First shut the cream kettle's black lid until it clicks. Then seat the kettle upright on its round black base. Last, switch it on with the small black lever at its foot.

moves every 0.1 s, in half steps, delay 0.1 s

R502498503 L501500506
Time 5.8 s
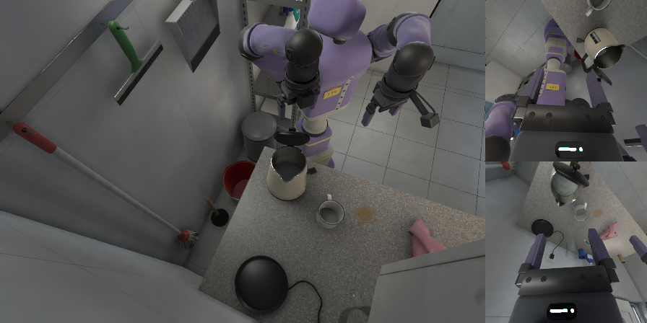C562 R517631349500600500593500536068e493611392 L569643350500600500407500464068e588618399

R502494503 L501496506
R500486504e501486497 L503486505e510496489
R501472506e499472498 L504474507e516482488
R503460505e502462496 L502462508e508476486
R503450505e507458493 L501452506e494480483
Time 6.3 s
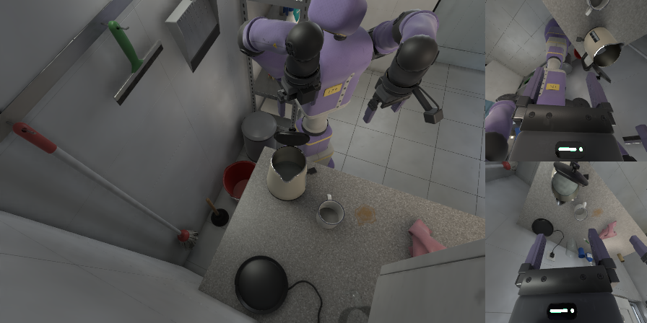C562 R517626349500600500593500536068e493608392 L569639350500600500407500464068e590616398

R500448504e509456495 L503450505e488480484
R499454503e508456498 L501456506e488476488
R502458503e505460497 L501460506e492472491
R503460505e501460495 L503462505e496470493
R503460505e499462494 L503462505e500466496
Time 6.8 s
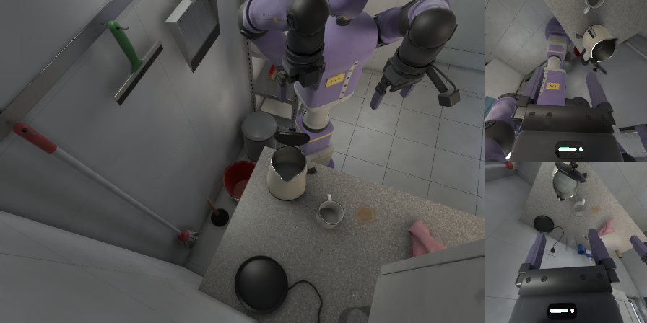C562 R517613349500600500593500536068e495596392 L569626350500600500407500464068e588607395

R502458503e500460493 L502460508e498464497
R500458504e501460495 L502460508e496464498
R500458504e504460495 L501460506e493464497
R502458503e504458495 L501460506e493464497
R502460503e500462493 L503462505e500464496
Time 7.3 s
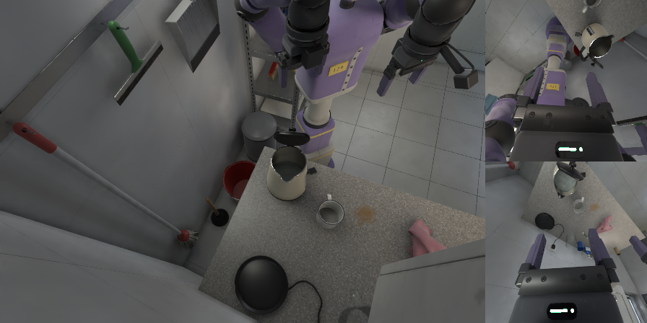C562 R517601349500600500593500536068e494584392 L569614350500600500407500464068e588596395

R502468503e494464494 L504470507e515466493
R502480503e495476496 L504484507e513478494
hold
L502500508
hold
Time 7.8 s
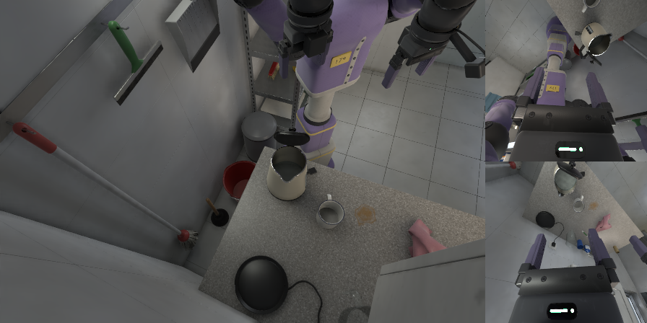C562 R517596349500600500593500536068e493576392 L569609350500600500407500464068e591588395

hold
hold
R501500506
R497502507
R485506509500504500500
R470512512502506499500
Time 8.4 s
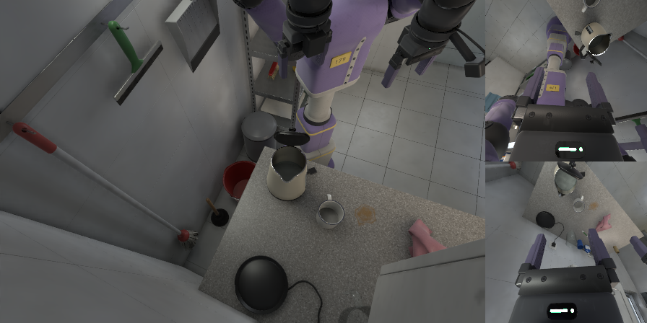C562 R516596349500600500593500536068e493577392 L569608350500600500407500464068e591588395

R458520516503506498500
R451530520505506497500
R446542523508504498500
R448556527510502496500e447540513
R455568530510498494500e446552515
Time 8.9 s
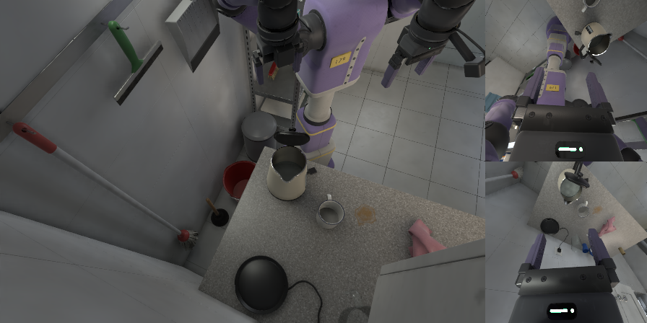C562 R504604353503600504595496531068e481583396 L569608350500600500407500464068e591588395

R465580531510492494500
R483590529510484494500
R504596526511478491500
R527598521511472487500e467596469
R552594515512466481500e479602454
